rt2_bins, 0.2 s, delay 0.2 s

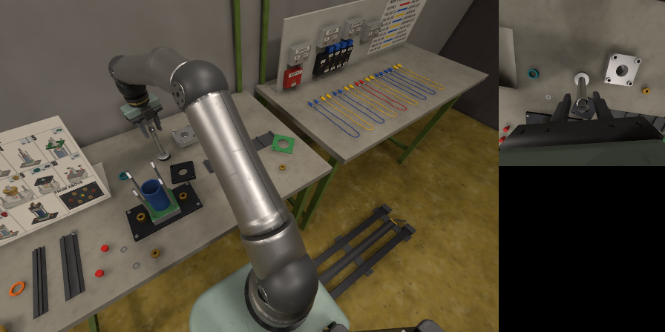R 680 94 148, 0 0 -100, 27 -96 0, 41. Base. Camera -3 110 679, 53 -33 -78, -53 -85 0

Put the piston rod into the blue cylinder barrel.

0 128 128 128 128 128 128 159 128 128 128
